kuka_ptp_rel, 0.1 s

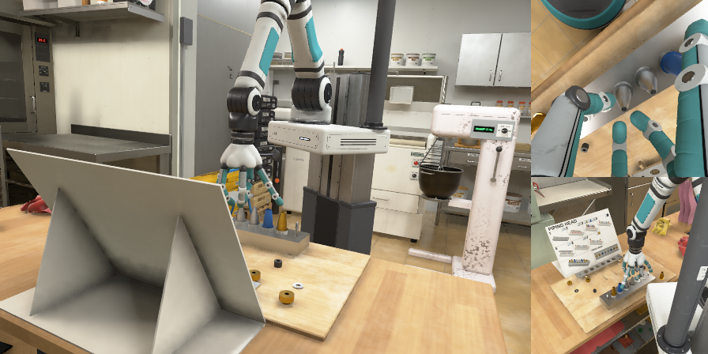R joints -31 28 125 0 28 -3, 421 221 111, 0 0 -100, 83 56 0, 26, tips 0 -21 147, 101 -33 139, 13 17 147, -12 17 146, -94 -30 143. Torso joints 821. Base. Camera 830 1071 361, -48 -85 -19, -87 48 6

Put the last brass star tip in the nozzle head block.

PTP_REL {A1 2.53, A2 -1.01, A3 0.28, A4 0.01, A5 0.73, A6 -2.53}
GRIP(36.0)
SET_little({little_x -3.1, little_y -1.1, little_z -2.3})
